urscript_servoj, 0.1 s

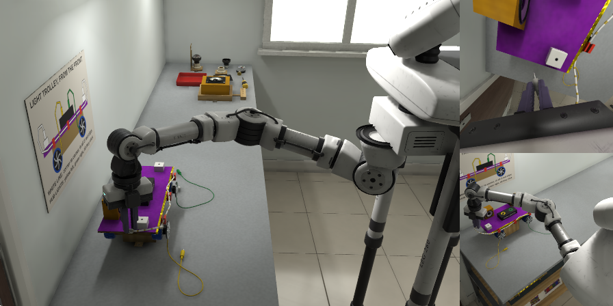R joints 27 102 -91 61 -75 91 99, 888 70 173, 2 9 -100, -90 -44 -6, 10. Torso joints 641. Base. Camera 724 983 868, -8 -88 -47, -100 8 2
servoj([0.4654, 1.7864, -1.5899, 1.0682, -1.3086, 1.5915, 1.7286])
rq_move(231)
set_torso([0.641])
set_base([0.000, 0.000, 0.0000])

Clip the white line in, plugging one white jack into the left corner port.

servoj([0.5392, 1.7682, -1.5313, 1.0713, -1.2126, 1.5912, 1.8827])
rq_move(255)
set_base([0.000, 0.000, 0.0001])
